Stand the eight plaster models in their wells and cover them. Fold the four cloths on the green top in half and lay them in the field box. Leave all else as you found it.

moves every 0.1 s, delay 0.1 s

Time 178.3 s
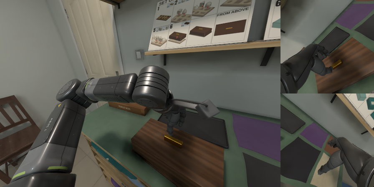C525 R615535256500600500556500583096t515488623i521606624m504606625r487607622l472604602e618533175 L524564315500600501432501427042t515482624i524425625m506424625r490460566l478461560e436531329 E534517

L500490504499504500500
Le498497498
L499498500500500500500
hold
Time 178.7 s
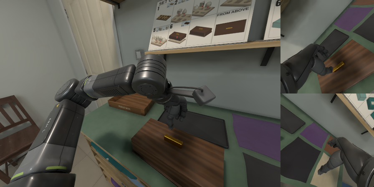C525 R615535256500600500556500583096t515488623i521606624m504606625r487607622l472604602e618533175 L525561317500600500428500430042t515482624i524425625m506424625r490460566l478461560e435530329 E534517

hold
E494501
E473507
E442515
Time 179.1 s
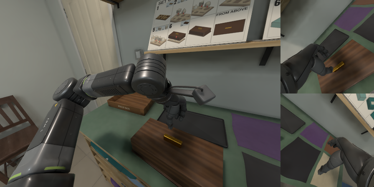C526 R614534260500600500553500585096t515488623i521606624m504606625r487607622l472604602e620533179 L522561317500600500431500428042t515482624i524425625m506424625r490460566l478461560e432530327 E533518

E411522
E394526
E397526
E419520
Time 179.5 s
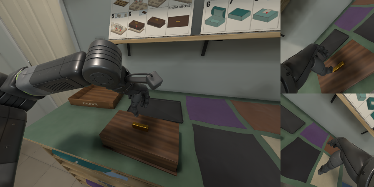C533 R592532303500600500516500599096t515488623i521606624m504606625r487607622l472604602e629530230 L485558320500600500464500407042t515482624i524425625m506424625r490460566l478461560e399527293 E510523

hold
hold
hold
hold
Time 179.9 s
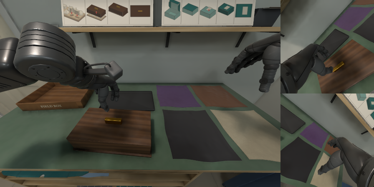C536 R579531317500600500500500600096t515488623i521606624m504606625r487607622l472604602e627529251 L470557317500600500480500402042t515482624i524425625m506424625r490460566l478461560e389526277 E500526

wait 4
Ri501500500r500495501
Rm501500500r500472499l501485506
Ri502500500m502500500r501440477l505454502
Rr502441452l507436478
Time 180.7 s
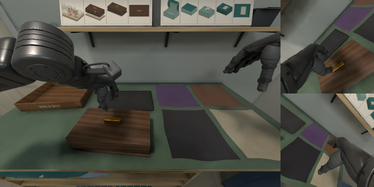C536 R579531317500600500500500600096t515488623i522605624m504606625r487589622l472596606e627529252 L470557317500600500480500402042t515482624i524425625m506424625r490460566l478461560e389526276 E500526

Rr504465447l506452454
Rr502491466l504479458
Rl501499479
Rr500500497l500502494
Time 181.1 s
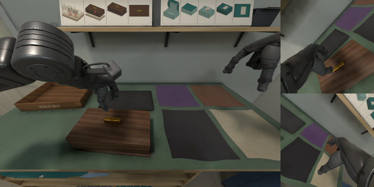C536 R579531317500600500500500600096t515488623i523606624m506606625r490540568l478538565e627529252 L470557317500600500480500402042t515482624i524425625m506424625r490460566l478461560e389526276 E500526

Rl500501497 B500498500
B500491500
Rl501500498 B500480500
B500468500
